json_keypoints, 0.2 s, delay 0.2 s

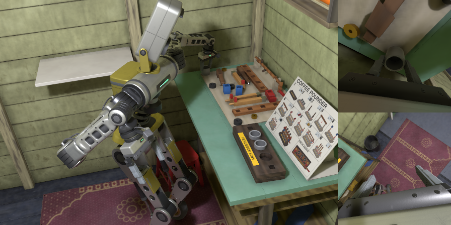R 336 -470 362, 42 0 -91, 0 -100 0, 110. L -34 751 56, -15 8 -98, -46 -89 0, 54. Base. Camera 854 -1163 1162, -44 70 -57, 87 49 -7
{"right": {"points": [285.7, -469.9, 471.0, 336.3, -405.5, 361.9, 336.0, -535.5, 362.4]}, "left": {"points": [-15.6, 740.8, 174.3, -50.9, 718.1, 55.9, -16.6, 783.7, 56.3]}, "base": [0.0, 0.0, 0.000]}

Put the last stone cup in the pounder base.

{"right": {"points": [285.9, -470.0, 471.0, 336.4, -405.7, 361.7, 336.0, -535.7, 362.3]}, "left": {"points": [8.9, 711.2, 210.1, -25.2, 695.5, 91.7, 8.4, 750.0, 92.1]}}
